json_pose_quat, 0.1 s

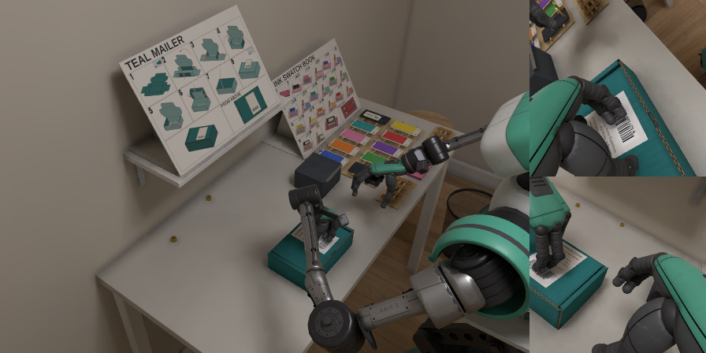R 423 -66 140, 9 38 -92, 94 28 20, 70, tips 15 4 125, 23 89 125, 6 89 125, -10 41 66, -21 39 59. L 454 120 89, 0 16 -99, -3 99 16, 44, tips 15 -17 124, 24 -77 125, 6 -77 126, -10 -40 66, -22 -40 59. Base. Camera -47 921 1112, 50 -57 -64, -76 -65 -1
{"right": {"position": [0.423, -0.066, 0.140], "rotation": [0.079, -0.573, -0.795, -0.185], "gripper": 0.070, "thumb": [0.015, 0.004, 0.125], "index": [0.023, 0.089, 0.125], "middle": [0.006, 0.089, 0.125], "ring": [-0.010, 0.041, 0.066], "little": [-0.021, 0.039, 0.059]}, "left": {"position": [0.454, 0.120, 0.089], "rotation": [0.001, -0.017, 0.997, 0.078], "gripper": 0.044, "thumb": [0.015, -0.017, 0.124], "index": [0.024, -0.077, 0.125], "middle": [0.006, -0.077, 0.126], "ring": [-0.010, -0.040, 0.066], "little": [-0.022, -0.040, 0.059]}, "base": [0.000, 0.000, 0.000]}

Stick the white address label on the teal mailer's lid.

{"right": {"position": [0.424, -0.066, 0.139], "rotation": [0.079, -0.573, -0.794, -0.184], "thumb": [0.015, 0.005, 0.124], "index": [0.023, 0.090, 0.125], "middle": [0.006, 0.090, 0.125], "ring": [-0.010, 0.041, 0.065], "little": [-0.022, 0.040, 0.059]}, "left": {"position": [0.452, 0.120, 0.071], "rotation": [-0.002, -0.017, 0.997, 0.078], "index": [0.024, -0.076, 0.125], "ring": [-0.009, -0.040, 0.066], "little": [-0.021, -0.040, 0.059]}}
